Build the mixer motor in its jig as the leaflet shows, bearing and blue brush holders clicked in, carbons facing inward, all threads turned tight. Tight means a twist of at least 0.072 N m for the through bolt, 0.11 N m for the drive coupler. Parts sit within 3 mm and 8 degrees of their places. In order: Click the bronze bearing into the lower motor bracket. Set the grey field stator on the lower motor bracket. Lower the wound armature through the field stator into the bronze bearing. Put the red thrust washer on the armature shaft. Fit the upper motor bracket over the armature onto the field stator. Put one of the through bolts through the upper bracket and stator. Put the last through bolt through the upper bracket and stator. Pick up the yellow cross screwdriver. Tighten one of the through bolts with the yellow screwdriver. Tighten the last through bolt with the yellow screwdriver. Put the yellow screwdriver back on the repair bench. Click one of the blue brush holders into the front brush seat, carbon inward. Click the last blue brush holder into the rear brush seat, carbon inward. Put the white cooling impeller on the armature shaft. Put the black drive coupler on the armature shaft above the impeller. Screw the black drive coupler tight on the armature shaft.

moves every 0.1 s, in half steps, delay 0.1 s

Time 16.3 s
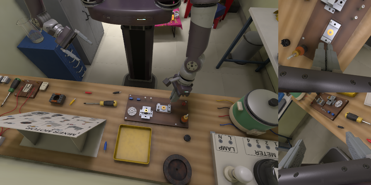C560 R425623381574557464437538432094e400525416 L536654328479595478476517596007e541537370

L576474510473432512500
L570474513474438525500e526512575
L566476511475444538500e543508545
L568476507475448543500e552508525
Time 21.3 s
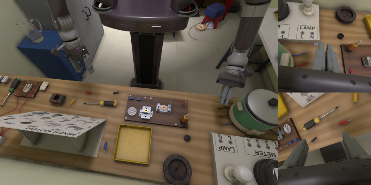C560 R422636359504591460414524545080e436520404 L585642316476563426405500530007e580542379

R476510490484542510500e509516494
R473510490484540510500e506516492
R469512488481544507500e503520486
R466512488477552502500e493524470
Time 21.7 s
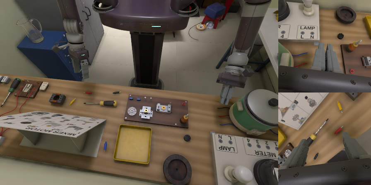C560 R417639356483586452432525569080e437524401 L585642316476563426405500530007e580542379

R466516491490554490500e482512453
R470520495515552472500
R475524497529550461500
R477524500533550460500
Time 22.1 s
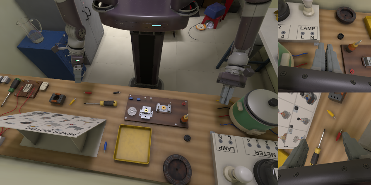C560 R410643354477590462469530590080e432525392 L585642316476563426405500530007e581542379

R480518500533548465500
R482514501529540472500
R482514504527538479500
R483514503532542478500
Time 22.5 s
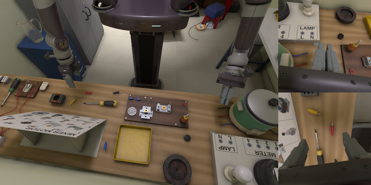C560 R407647353492599487504514599080e427527386 L585642316476563426405500530007e581541379

R482514501539548477500
R483512500531534492500
R480508500517510514500
R470508492504492533500
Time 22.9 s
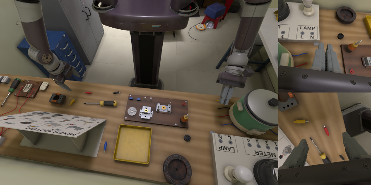C560 R403650353505599512535487593080e420535378 L585642315477563426405500530007e581541379

R458512482496484542500
R450514476498482549500e529526481
R448514475500480552500
R448514472503480552500
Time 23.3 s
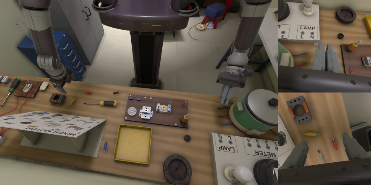C560 R394653350475596513530495595080e425539374 L585641316476563426405500530007e581541379

R448510475505482554500
R448516478505484551500
R447528479505486543500
R455536488504490533500
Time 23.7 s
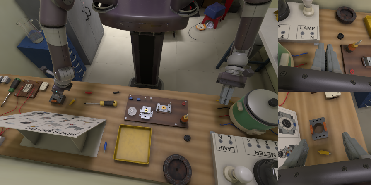C560 R381657343436576511518500598080e431558371 L585642316476563426405500530007e581541379

R465536498502494523500
R480524502501496513500
hold
R501500504
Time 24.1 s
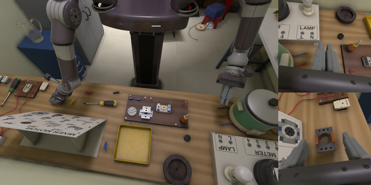C560 R374664342426566511515501599080e431567370 L585642315476563426405500530007e581541379

hold
hold
hold
R480522502
